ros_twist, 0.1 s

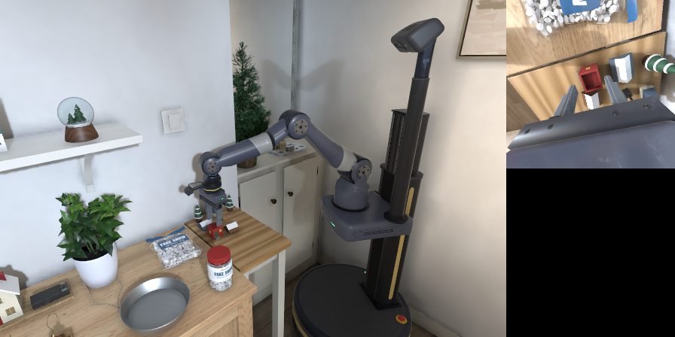R 666 119 73, 1 1 -100, 52 -85 0, 53. Base. Camera 667 1070 648, -15 -92 -37, -99 17 -2

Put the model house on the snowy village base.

twist: {linear: {x: 0.001, y: -0.003, z: -0.096}, angular: {x: 0.02, y: 0.04, z: 0.04}}
gripper: {position: 0.053}
cmd_vel: {linear: {x: 0.000, y: 0.000}, angular: {z: 0.00}}
